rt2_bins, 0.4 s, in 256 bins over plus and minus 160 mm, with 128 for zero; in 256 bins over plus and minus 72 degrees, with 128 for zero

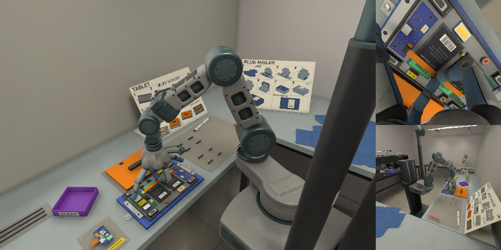R 436 226 852, 0 0 -100, -16 99 0, 160, tips 0 -127 135, 8 0 143, 0 115 143, -8 0 143. Base. Camera -138 514 1473, 68 -52 -52, -63 -78 -4

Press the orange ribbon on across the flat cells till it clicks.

0 128 127 126 128 128 128 0 128 128 128 128 128 128 128 127 128 128 128 128 128 128 128
